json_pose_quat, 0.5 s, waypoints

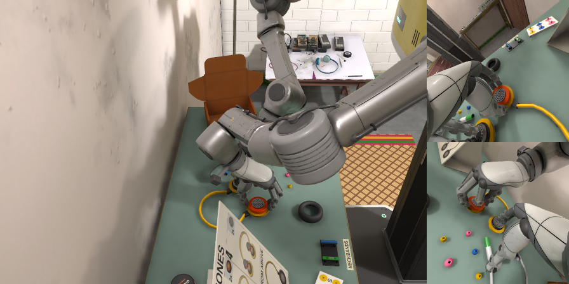R 488 71 39, 4 2 -100, 76 64 4, 104, tips 9 -10 133, 25 112 135, 7 113 135, -11 44 71. L 483 193 30, 0 0 -100, 100 -6 0, 48, tips 13 -17 134, 26 -82 136, 6 -82 135, -11 -47 60. Camera 528 898 887, 7 -74 -67, -100 -3 -6
{"right": {"position": [0.488, 0.071, 0.039], "rotation": [0.012, 0.422, 0.907, 0.016], "gripper": 0.104, "thumb": [0.009, -0.010, 0.133], "index": [0.025, 0.112, 0.135], "middle": [0.007, 0.113, 0.135], "ring": [-0.011, 0.044, 0.071]}, "left": {"position": [0.483, 0.193, 0.030], "rotation": [0.001, 0.729, 0.684, 0.001], "gripper": 0.048, "thumb": [0.013, -0.017, 0.134], "index": [0.026, -0.082, 0.136], "middle": [0.006, -0.082, 0.135], "ring": [-0.011, -0.047, 0.060]}}

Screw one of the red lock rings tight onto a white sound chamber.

{"right": {"position": [0.486, 0.069, 0.031], "rotation": [0.002, 0.422, 0.907, -0.001], "thumb": [0.009, -0.011, 0.133], "index": [0.025, 0.113, 0.134], "middle": [0.007, 0.107, 0.138], "ring": [-0.011, 0.044, 0.072]}, "left": {"position": [0.483, 0.192, 0.029], "rotation": [0.001, 0.613, 0.790, 0.001], "gripper": 0.060, "thumb": [0.012, -0.012, 0.134], "index": [0.026, -0.089, 0.136], "middle": [0.006, -0.088, 0.135], "ring": [-0.011, -0.045, 0.065]}}
